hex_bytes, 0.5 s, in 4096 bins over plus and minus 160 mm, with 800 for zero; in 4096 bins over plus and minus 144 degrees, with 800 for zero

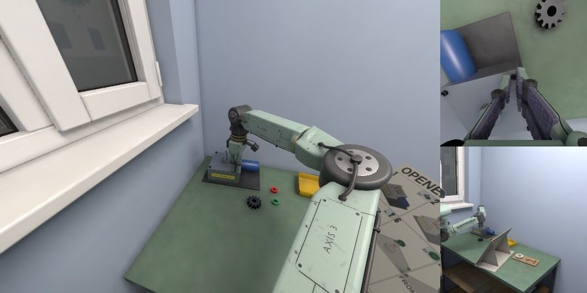R 74 433 540, 0 100 0, -46 0 -89, 8. Base. Camera 535, 0 51 86, 100 0 0

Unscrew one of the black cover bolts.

83384B7FD8007FD47AF07800800800
